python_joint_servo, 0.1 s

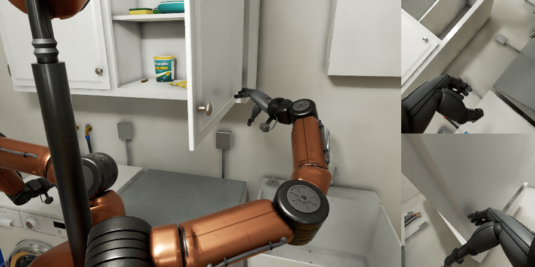R joints 15 83 95 68 -26 51 -62, 510 168 1394, -10 81 -58, -9 57 81, 81, tips 13 -11 103, 18 89 104, 3 89 106, -11 90 102. L joints -30 -64 -131 92 -113 -54 24, -22 663 1024, 54 39 -74, -60 -43 -67, 40, tips 13 -13 104, 18 -66 105, 3 -66 105, -11 -66 102. Torso joints 287. Camera -18 -559 1629, 43 84 -33, 89 -46 -2
right.servo_j([0.260, 1.445, 1.654, 1.190, -0.453, 0.883, -1.081])
right.gripper.move(0.081)
right.move_thumb(0.013, -0.011, 0.103)
right.move_index(0.018, 0.089, 0.104)
right.move_middle(0.003, 0.089, 0.106)
right.move_ring(-0.011, 0.090, 0.102)
left.servo_j([-0.525, -1.120, -2.287, 1.612, -1.974, -0.943, 0.417])
left.gripper.move(0.040)
left.move_thumb(0.013, -0.013, 0.104)
left.move_index(0.018, -0.066, 0.105)
left.move_middle(0.003, -0.066, 0.105)
left.move_ring(-0.011, -0.066, 0.102)
torso.move(0.287)

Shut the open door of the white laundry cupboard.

right.servo_j([0.273, 1.439, 1.640, 1.254, -0.463, 0.815, -1.058])
right.move_thumb(0.013, -0.010, 0.104)
left.gripper.move(0.041)
left.move_middle(0.003, -0.065, 0.105)
